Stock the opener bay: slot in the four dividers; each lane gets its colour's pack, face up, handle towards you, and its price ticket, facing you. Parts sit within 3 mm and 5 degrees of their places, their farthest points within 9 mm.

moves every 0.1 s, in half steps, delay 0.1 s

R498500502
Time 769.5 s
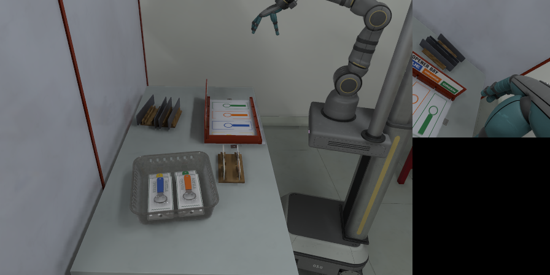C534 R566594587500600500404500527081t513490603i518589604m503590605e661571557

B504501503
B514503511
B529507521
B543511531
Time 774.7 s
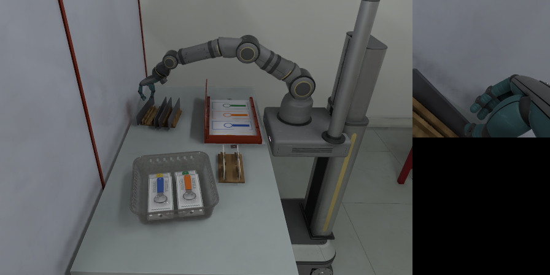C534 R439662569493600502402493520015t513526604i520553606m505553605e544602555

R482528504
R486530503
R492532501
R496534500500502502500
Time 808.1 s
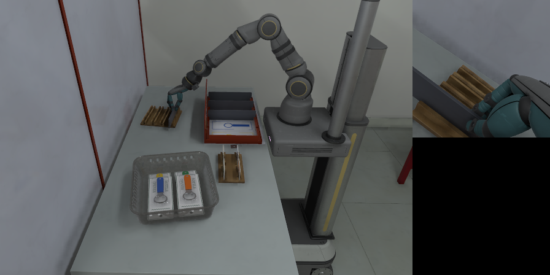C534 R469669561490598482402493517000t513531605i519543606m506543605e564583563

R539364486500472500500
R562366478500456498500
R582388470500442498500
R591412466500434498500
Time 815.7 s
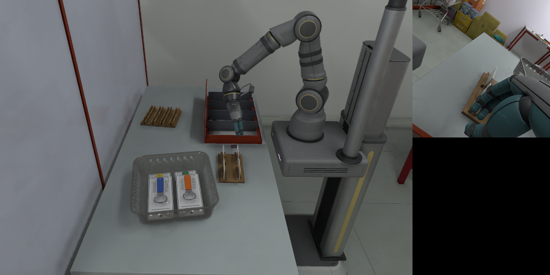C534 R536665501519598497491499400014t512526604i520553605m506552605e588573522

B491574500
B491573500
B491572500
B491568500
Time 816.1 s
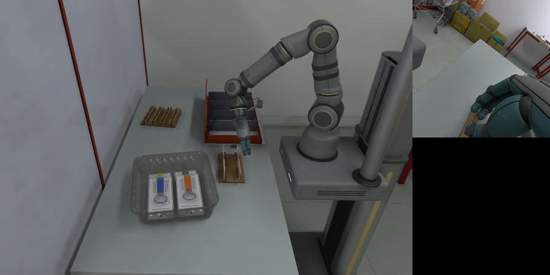C534 R539665471519598497491499400014t512526604i520553605m506552605e591573492

B492563499
B492556499
B493549500
B494541500
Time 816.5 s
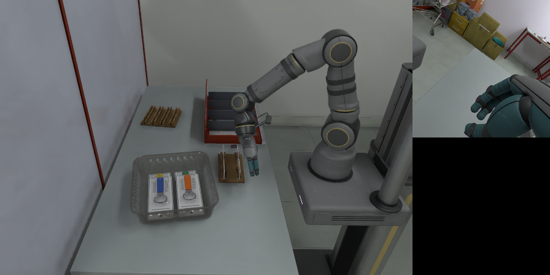C534 R542665445519598497491499400014t512526604i520553605m506552605e594573466

B496532500
B497522500
B499512500
hold
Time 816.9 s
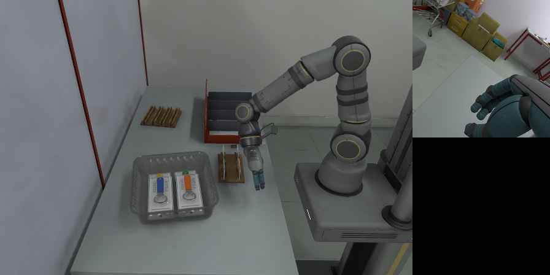C534 R544665431519598497491499400014t512526604i520553605m506552605e596573452

hold
hold
hold
hold
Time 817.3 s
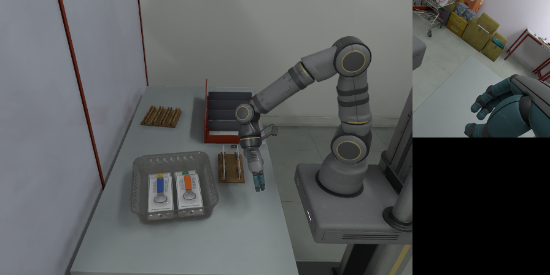C534 R544665430519598497491499400014t512526604i520553605m506552605e596573451

Rt500498501i500502501m500499499
Rt500490502i499512502m499492493
Rt500477502i498524502m499484478
Rt500469499i495529499m499486467
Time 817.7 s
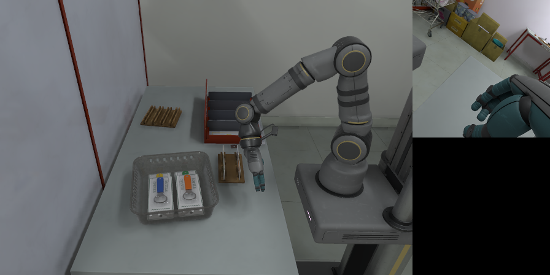C534 R544665430519598497491499400020t512521606i519560607m505547601e596573451

Rt501472497i496524496m501492469
Ri495514496
Ri497506498m501499492
Rm500500496
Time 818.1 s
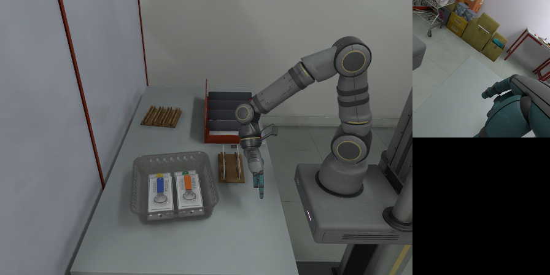C534 R544665430519598497491499400058t513491604i514588604m505536567e596573451

Rt500499500i499498501m500501496
R494490503500502500500t500504501i500495501
R486476503500506500500i500496501
R461462510500520500500t500506501i500495501
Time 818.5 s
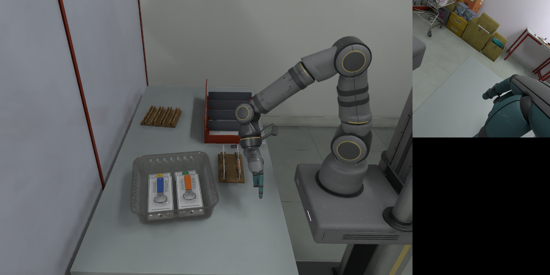C534 R543664430519598497491499400058t513491604i513585605m505537562e596573451

R429452515500536500500i500495501
R394454522500554500500i500496500
R368460526500566500500t500502500
R352468530500576500500t500502500
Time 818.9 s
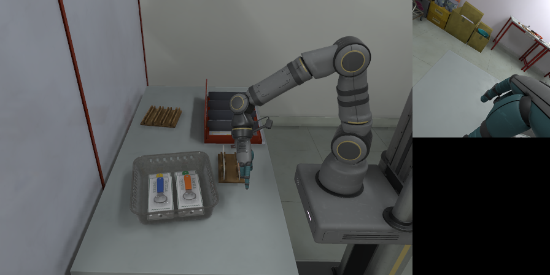C534 R535658432518598495476499403051t513495604i513580606m505537562e596573452

R344474532502580502500t500502500
R344488532502580502500t500499499i500499500
R344502532502580502500t500501499i500500501
R362532529500572502500t500501500i500500501
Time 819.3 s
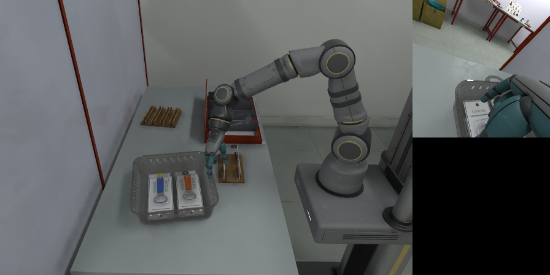C534 R509654437515598488435500424048t513497605i513580605m505537562e588575455

R386562523500560502500i499500500
R419580515500542502500i500500499
R453582508
R476564506500512502500
